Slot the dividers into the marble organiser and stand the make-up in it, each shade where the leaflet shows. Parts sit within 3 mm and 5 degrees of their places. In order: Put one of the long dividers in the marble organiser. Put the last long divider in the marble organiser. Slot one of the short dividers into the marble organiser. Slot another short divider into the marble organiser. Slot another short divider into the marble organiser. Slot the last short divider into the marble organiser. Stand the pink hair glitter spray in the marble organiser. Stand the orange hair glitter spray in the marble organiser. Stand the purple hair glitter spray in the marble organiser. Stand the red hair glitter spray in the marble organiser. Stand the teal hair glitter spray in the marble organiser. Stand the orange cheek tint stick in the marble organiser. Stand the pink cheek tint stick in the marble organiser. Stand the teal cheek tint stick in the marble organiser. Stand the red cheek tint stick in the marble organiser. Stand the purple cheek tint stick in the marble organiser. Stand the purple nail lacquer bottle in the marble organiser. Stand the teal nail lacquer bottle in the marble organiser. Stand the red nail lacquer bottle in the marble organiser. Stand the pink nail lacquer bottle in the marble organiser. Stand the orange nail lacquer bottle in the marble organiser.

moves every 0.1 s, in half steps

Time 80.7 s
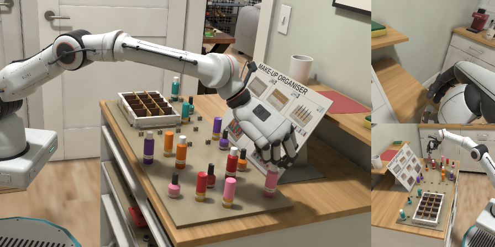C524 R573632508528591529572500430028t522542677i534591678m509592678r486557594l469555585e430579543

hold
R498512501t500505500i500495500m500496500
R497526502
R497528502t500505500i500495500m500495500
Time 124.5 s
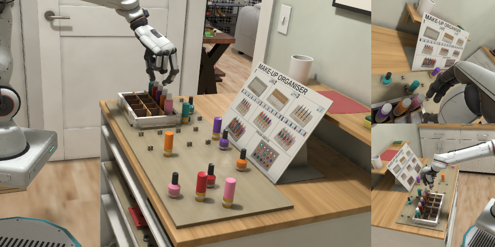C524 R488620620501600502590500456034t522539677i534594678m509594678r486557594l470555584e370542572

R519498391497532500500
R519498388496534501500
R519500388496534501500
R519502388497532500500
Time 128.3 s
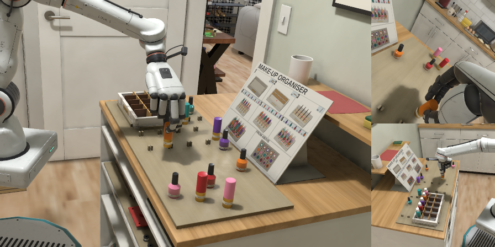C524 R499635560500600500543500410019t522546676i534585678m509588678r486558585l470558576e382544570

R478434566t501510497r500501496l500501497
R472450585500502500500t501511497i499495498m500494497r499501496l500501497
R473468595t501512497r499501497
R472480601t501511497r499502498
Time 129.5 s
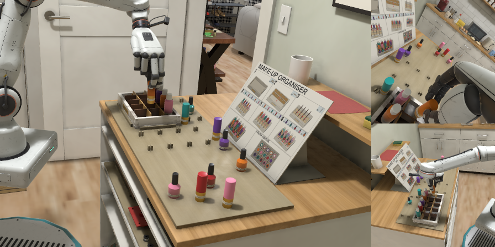C524 R480624623501600498539497408019t522546676i533585678m509588677r486561580l469559573e383546585

R469500600503502500500
R469500600
R469500597501502502500
R469500600
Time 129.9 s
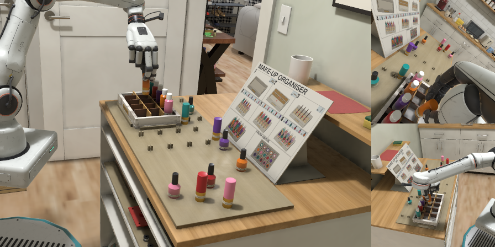C524 R474624642502600498537497407019t522546676i533585678m509588677r486561580l469559573e388550595

R471502599
R471502593
R478512573503500500500
R486524544
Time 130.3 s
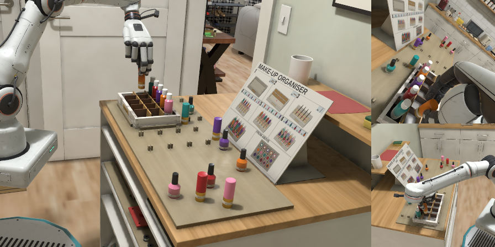C524 R467626663502600497537497407019t522546676i533585678m509588677r486561580l469559573e391557608

R494526518
hold
R499500498
hold
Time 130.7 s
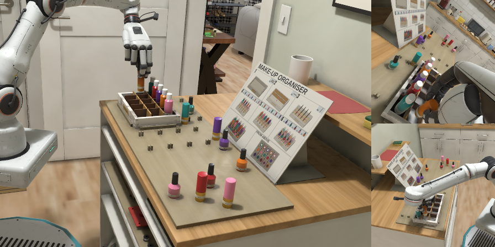C524 R467629665501600498537498407019t522546676i533585678m509588677r486561580l469559573e391558609

hold
R500508500500500503500
R501520502501500504500
R503534500500500503500
R500540497
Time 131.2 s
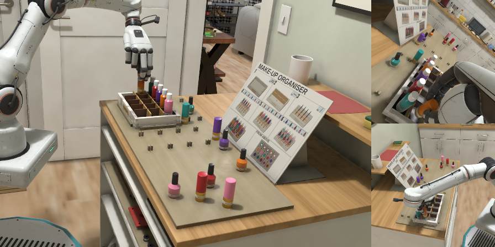C524 R467633665499600498537499407019t522546676i533585678m509588677r486561580l469559573e393559610

R499536498
R499526498
R497518500
R499512498
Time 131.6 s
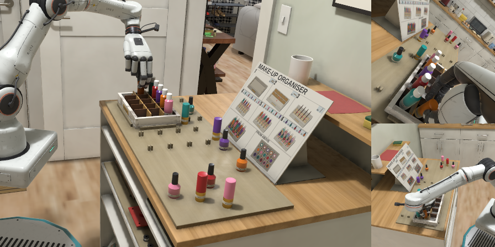C524 R467640665499600498537498407019t522546676i533585678m509588677r486561580l469559573e393560611

hold
hold
hold
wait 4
Rt501506499i500498500m500497499
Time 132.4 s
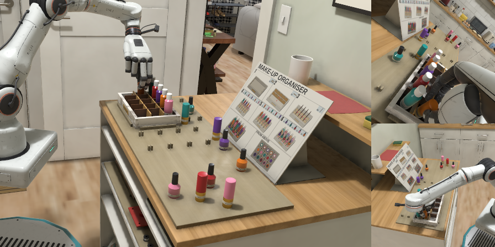C524 R467641665499600498537499407019t522546676i533585678m509588677r486561580l469559573e393560611

Rt501500500i500499500m500499500
Rt500499500i500501500m500501500
Rt500499500i500502500m500502500
Rt500498500i500503500m500503500
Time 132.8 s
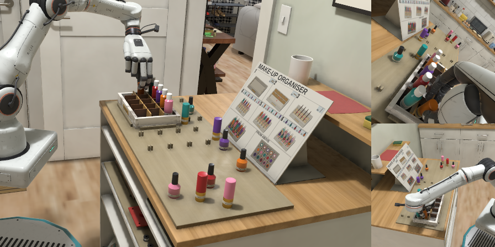C524 R467641665499600498537499407023t522544677i534587678m509590678r486561580l469559573e393560611

R498492497t500498500i500503500m500503500
R498468497t499495500i500506500m500504500r500500504l500499502
R501444492r500498505l501497508
R514432466r500495506l500499506
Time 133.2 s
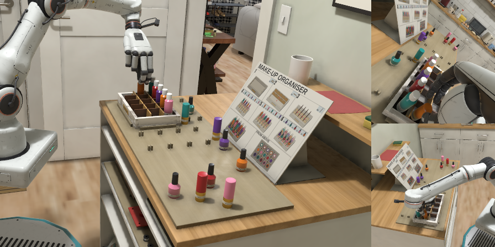C524 R468633664499600498537499407033t521539677i534593678m509594678r486559584l469557578e392559610

R526438436500498500500r500498507l500499503
R534460413500496500500r500500506l500500502
R539480401500496500500r500501505l501500502
R541494397r500500503l501500502
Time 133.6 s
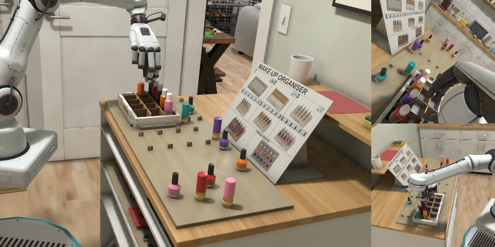C524 R476626645499600499540499408034t521539677i534594678m509594678r486557592l469557581e390553599

R541498400500498500500r500500503l501500502
R541498397499496498500l500500502
R540496398499496498500l500500502
R541498397499496498500l500499502
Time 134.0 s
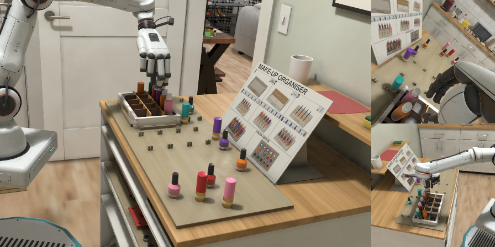C524 R486625623498600500543500410034t521539677i534594678m509594678r486557594l469556584e388548588

R541498397499496498500l501499501
R541498397
R541498400498496497500
R541500397498496497500
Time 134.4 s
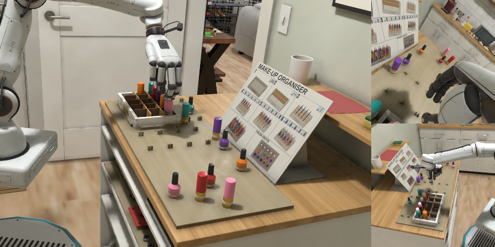C524 R495626601499600499546500411034t521539677i534594678m509594678r486557594l470556584e387546581

R540498398499496498500
R541498397499496498500
R541498397500496497500
R541498397499496496500
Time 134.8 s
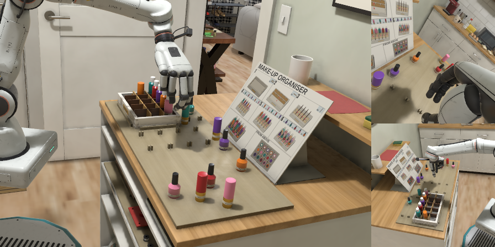C524 R505626578498600500548501413034t521539677i534594678m509594678r486557594l470556584e387546575

R541498397498496497500
R541498400
R542498398499496498500
R542498398499496496500
